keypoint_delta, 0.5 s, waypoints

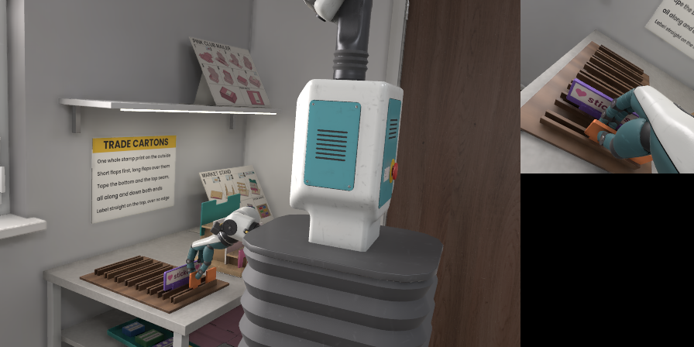R -154 508 1337, -18 98 -9, -83 -11 54, 1, tips 15 43 123, 23 59 125, 6 58 125, -10 40 61, -21 40 55. Base. Camera 575, 1 15 99, 100 -6 0

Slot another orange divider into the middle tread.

R499474501498499500506501496t502513495i499494498m500494497r500501497l500501497 B500500500
